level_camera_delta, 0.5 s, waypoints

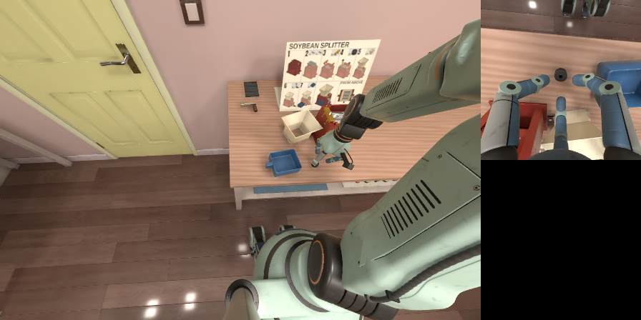R 317 557 295, 0 100 0, -92 0 38, 42, tips 0 -29 146, 25 15 146, -25 15 146. Base. Camera 620, 0 89 46, 100 0 0

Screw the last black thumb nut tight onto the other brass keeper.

R501545501500499501501t500500500i501501500m499500500 B500500500
